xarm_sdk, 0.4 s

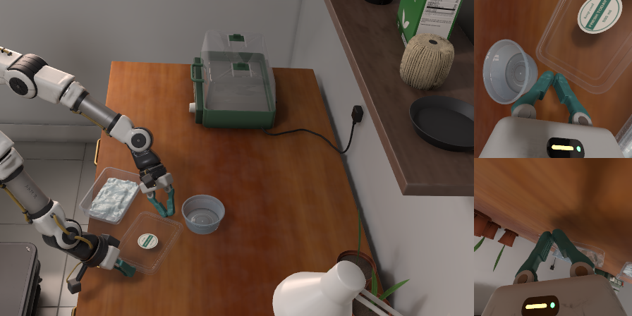R 568 -353 33, 67 8 -73, -64 57 -52, 0. L 656 -167 32, 37 -57 -73, -85 11 -52, 0. Camera 642 -1236 1141, 12 75 -65, 99 -8 9
right.set_servo_cartesian([568.0, -352.5, 32.7, -144.9, 26.2, -114.9])
right.set_gripper_position(0)
left.set_servo_cartesian([656.5, -166.9, 31.9, -144.9, -26.2, -114.5])
left.set_gripper_position(0)

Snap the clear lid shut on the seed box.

right.set_servo_cartesian([570.6, -347.6, 33.6, -145.0, 26.1, -115.0])
left.set_servo_cartesian([654.0, -170.9, 32.6, -145.0, -26.2, -114.5])
